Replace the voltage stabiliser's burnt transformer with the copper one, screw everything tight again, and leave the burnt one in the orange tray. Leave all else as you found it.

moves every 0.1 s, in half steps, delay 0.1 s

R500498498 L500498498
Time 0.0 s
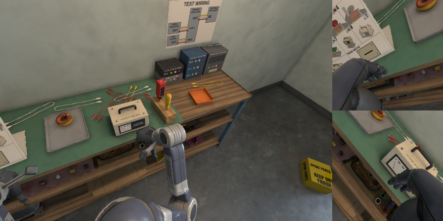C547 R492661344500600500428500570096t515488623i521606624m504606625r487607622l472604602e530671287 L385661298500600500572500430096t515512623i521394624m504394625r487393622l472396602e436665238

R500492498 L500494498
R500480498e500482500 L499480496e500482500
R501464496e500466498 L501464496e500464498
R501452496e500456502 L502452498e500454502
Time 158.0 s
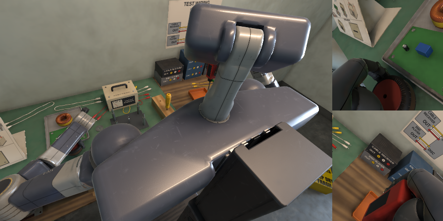C547 R571616437500600500451500587036t516513624i521564626m504564627r487555621l472556609e636616387 L401686355500600500600500510073t514499626i524412626m506412626r490457556l478458551e412622281

L502514500
L502506498
hold
hold
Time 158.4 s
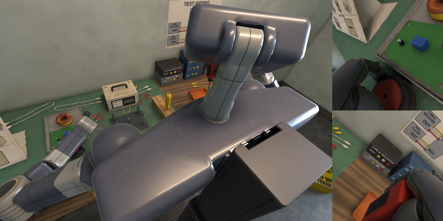C547 R571616437500600500451500587036t516513624i521564626m504564627r487555621l472556609e636616387 L401691355500600500600500510072t514499626i524412626m506412626r490457556l478458551e413625281

hold
L502500498t501476501i499514500m500514498
Lt500492501i500505500m500505500
Lt500501500i500499500m500499500
Lt500502500i500498500m500498500
Lt500502500i500497500m500497500
Lt500503500i500496500m500496500
Lt500505499i499491500m500490500r500502503l500502504
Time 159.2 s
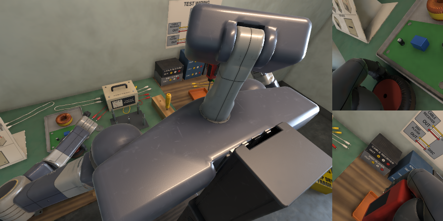C547 R571616437500600500451500587036t516513624i521564626m504564627r487555621l472556609e636616387 L401691355500600500600500510080t515503625i524409626m506409626r490457556l478458551e413625281

Lt500507498i499493500m500492500r500502506l500501503
Lt501507498r500501504l501502506
Lt501503499r500500502l501500503
Lt500498501r500500502l500500503
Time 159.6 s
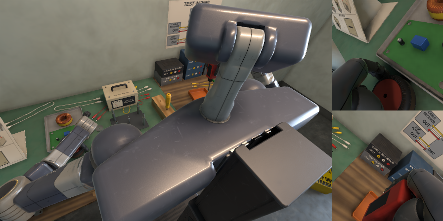C547 R571616437500600500451500587036t516513624i521564626m504564627r487555621l472556609e636616387 L401691355500600500600500510096t515511623i523400626m506400626r490459561l478460556e413625281

Lt500495502l500500502
Lr500500502
L500494500t500502499i500495499m500495499r500500502
L500470500t500504499r500500502l500500501
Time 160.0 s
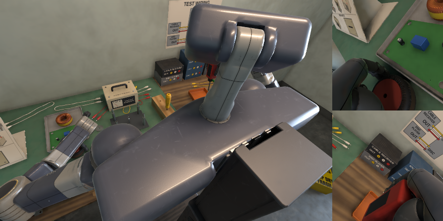C547 R571616437500600500451500587036t516513624i521564626m504564627r487555621l472556609e636616387 L401691355500600500600500510092t515507625i523400626m506400626r490459563l478460558e413625281

L502442498r500500502
L501424496m500499500e489466498
L500418498r500501501e488460502
L500412498l501501501e489458506
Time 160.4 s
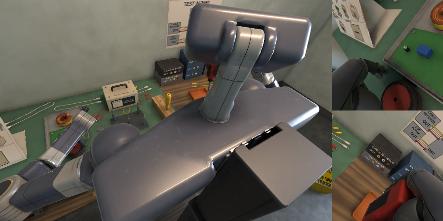C547 R571616437500600500451500587036t516513624i521564626m504564627r487555621l472556609e636616387 L402680355500600500600500510096t515511623i523395625m506395625r490459565l478460559e412621280

L500408500e489458506
L492410512500502500500e488460513
L481418526500506500500e488460523
Rt504536491 L465448550500514500500e488470533
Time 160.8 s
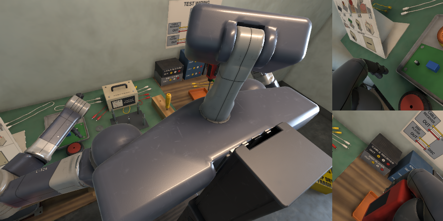C547 R571616437500600500451500587036t516513624i521564626m504564627r487555621l472556609e636616387 L400658357500600501600500509096t515511623i523395625m506395625r490460566l479461560e409609283

L451478571500522500500e490482543
L445494581500524500500e492488551
L443498581500524500500e494492550
L443498581500524502500e496496552
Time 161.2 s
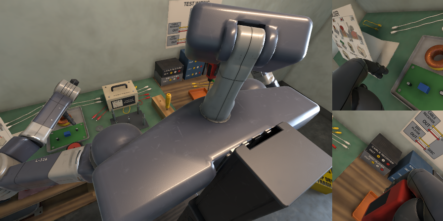C547 R571616437500600500451500587036t517513624i521564626m504564626r487554621l472556609e636616387 L391653370500600500600500495096t515511623i523395625m506395625r490460566l479461560e407606291

L443500581502524502500e499496555
L445504581502526502500e501498557
L446512576502526502500e504502558
L457536560502518502500
